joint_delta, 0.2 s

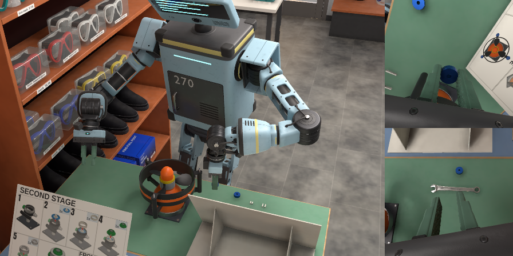R joints 50 31 -34 102 -137 81 13, 562 -188 201, 53 27 -81, 44 -90 -1, 24. L joints 79 56 -86 120 74 -84 0, 370 250 139, 1 -1 -100, 90 44 0, 25. Torso joints 512. Base. Camera 1529 845 1259, -71 -43 -56, -51 86 -1

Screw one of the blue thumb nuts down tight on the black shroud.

R502500501502500501501500 L523495541519541449779475 T499 B500500500
